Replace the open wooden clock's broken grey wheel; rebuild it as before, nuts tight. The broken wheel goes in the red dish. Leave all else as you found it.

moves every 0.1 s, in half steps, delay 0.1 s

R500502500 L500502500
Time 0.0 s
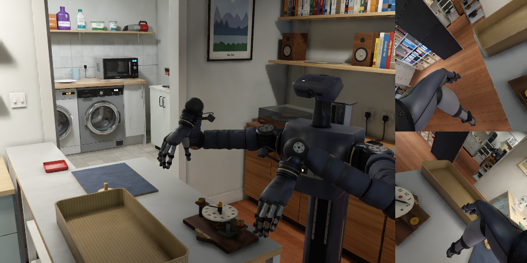C515 R483614574500600500434500425096t515488623i521606624m504606625r487607622l472604602e498617656 L552628484500600500566500575096t515512623i521394624m504394625r487393622l472396602e641611482

R500498500 L500496500
R500484500e500480498 L500484500e500478500
R500468500e500462498 L500468500e500462500
R502456502e499452496 L502456502e498452500
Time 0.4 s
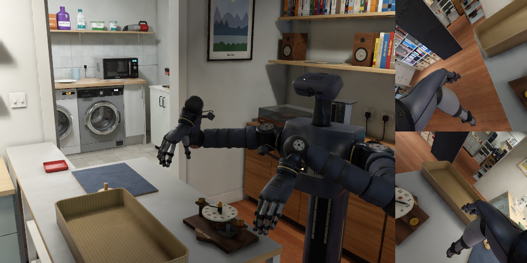C515 R483610574500600500434500425096t515488623i521606624m504606625r487607622l472604602e498612656 L552623484500600500566500575096t515512623i521394624m504394625r487393622l472396602e641607482

R502450502e498452492 L502448502e496450501
R500450500e498452492 L500450500e496448501
R500456500e499452496 L500458500e498452500
R500460500e500454498 L500462500e500454500
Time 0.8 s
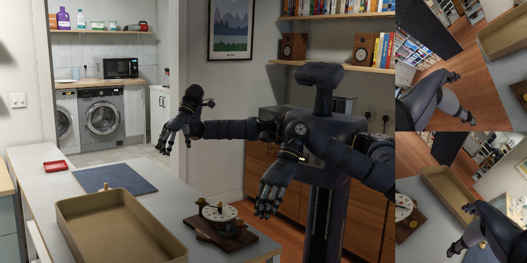C515 R483599574500600500434500425096t515488623i521606624m504606625r487607622l472604602e498602655 L552612484500600500566500575096t515512623i521394624m504394625r487393622l472396602e641597482

R500466500e500456502 L500466500e502456500
R500480500e501468504 L500480500e502470500
hold
R500504500
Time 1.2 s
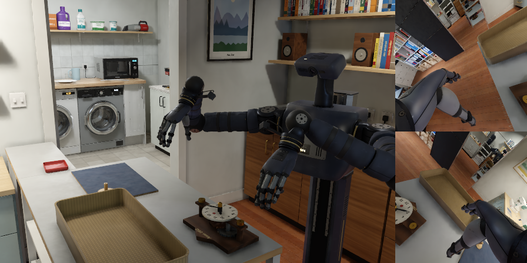C515 R483594574500600500434500425096t515488623i521606624m504606625r487607622l472604602e498596656 L552607484500600500566500575096t515512623i521394624m504394625r487393622l472396602e641591482

hold
hold
hold
B501500496
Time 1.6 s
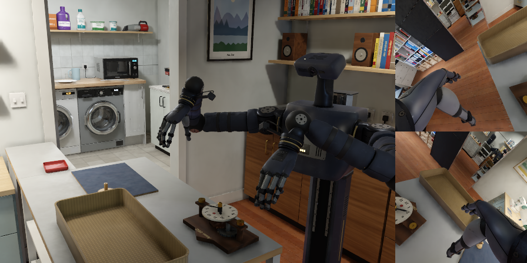C515 R483594574500600500434500425096t515488623i521606624m504606625r487607622l472604602e498596656 L552607484500600500566500575096t515512623i521394624m504394625r487393622l472396602e641591482

B502500484
B504500466
R497502505 L497502503 B506500450
B508500441
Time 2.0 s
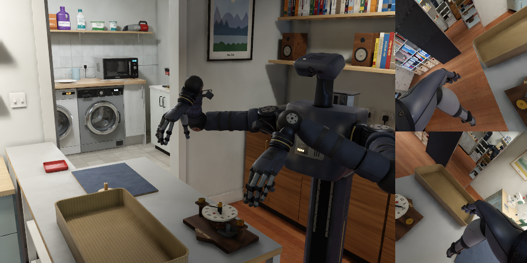C515 R479594587500600500427500431096t515488623i521606624m504606625r487607622l472604602e502596667 L540607491500600500573500568096t515512623i521394624m504394625r487393622l472396602e628591481

L497502505 B508500441
B507500449
B505500462
L503500497 B503500480
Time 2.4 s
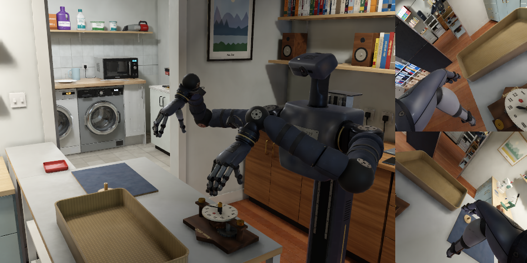C515 R474594610500600500417500444096t515488623i521606624m504606625r487607622l472604602e510596685 L519607505500600500583500556096t515512623i521394624m504394625r487393622l472396602e605591481

L503500497
R503502495 L505502495
L503502497
hold
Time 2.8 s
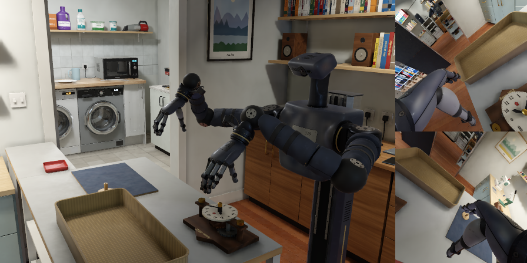C515 R475594610500600500417500445096t515488623i521606624m504606625r487607622l472604602e510596686 L519607505500600500583500555096t515512623i521394624m504394625r487393622l472396602e604591481

hold
hold
hold
hold
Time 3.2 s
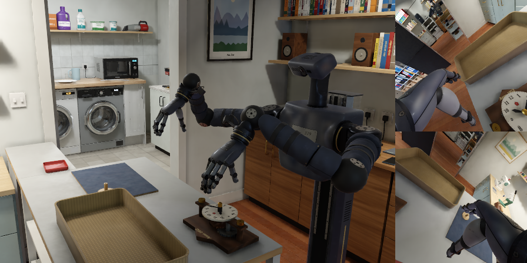C515 R474594610500600500417500444096t515488623i521606624m504606625r487607622l472604602e510596685 L519607506500600500583500555096t515512623i521394624m504394625r487393622l472396602e604591481

hold
R503504495498500498500
R506504488495500495500
R510506481492502492500e497494495
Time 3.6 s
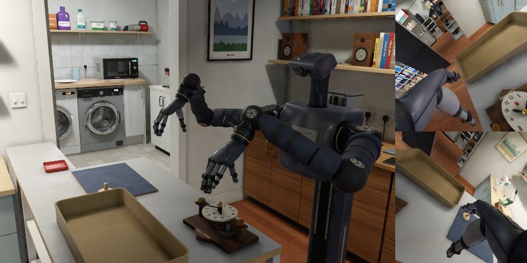C515 R475594609502600498417500445096t515488623i521606624m504606625r487607622l472604602e510596685 L519607506500600500583500555096t515512623i521394624m504394625r487393622l472396602e604591481

R517508474487502489500e500494502
R522506468482502484500e500494502
R527508463481504480500e497496497
R532508458478506474500e497498495
